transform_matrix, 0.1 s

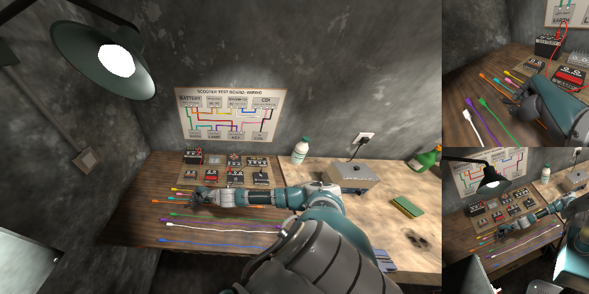R 486 -177 35, 22 63 -74, 95 -32 0, 4, tips 16 33 124, 16 61 125, 6 44 74, -10 40 66, -22 39 59. Base. Camera 117 -58 718, 58 -47 -66, -63 -77 0
matrix: 0.235 0.948 0.217 0.486 0.705 -0.319 0.633 -0.177 0.669 0.004 -0.743 0.035; gripper: 0.004; thumb: 0.016 0.033 0.124; index: 0.016 0.061 0.125; middle: 0.006 0.044 0.074; ring: -0.010 0.040 0.066; little: -0.022 0.039 0.059
base: 0.000 0.000 0.000

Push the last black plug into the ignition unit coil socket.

matrix: 0.235 0.948 0.217 0.493 0.705 -0.319 0.633 -0.163 0.669 0.004 -0.743 0.033; thumb: 0.015 0.033 0.124; little: -0.021 0.039 0.059
